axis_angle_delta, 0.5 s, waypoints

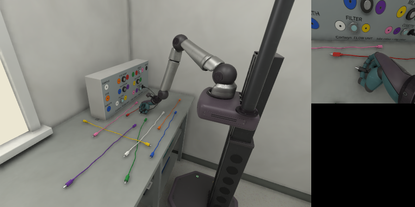R 568 -64 835, 21 38 -90, 87 -49 0, 1, tips 19 35 105, 19 58 106, 6 44 64, -9 41 58, -21 41 52. Base. Camera 74 862 1455, 34 -82 -45, -92 -40 4

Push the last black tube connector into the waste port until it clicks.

position: 0.6 -2.8 3.6; rotation: 0.84 0.53 0.03 0.8; gripper: 0.0; thumb: 0.3 2.6 -1.8; index: 0.5 -2.5 -1.9; middle: 0.0 0.1 -0.2; ring: -0.1 0.2 -0.2; little: 0.0 0.1 -0.2
base: 0.0 0.0 0.0
